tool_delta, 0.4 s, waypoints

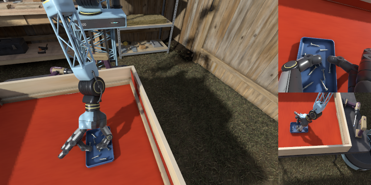R -183 598 253, 2 78 -63, -96 -16 -23, 15, tips 0 -20 158, 30 121 160, 0 18 160, -30 125 157. Camera 1337, 2 70 72, 100 -2 0

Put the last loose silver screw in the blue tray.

R507502491500500500501t500500500i500504496m500500500r500499501
